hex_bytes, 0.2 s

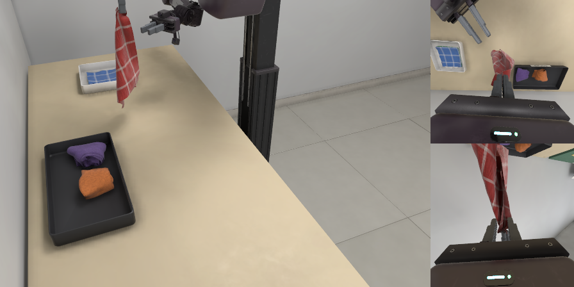R -244 469 1314, -56 0 -83, 83 0 -56, 23. L -301 366 1227, -5 100 -2, 31 0 -95, 2. Base. Camera 803, 0 60 80, 100 0 0

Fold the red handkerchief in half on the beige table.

800800800800800800C9B8017F67FC800800800F90800800800
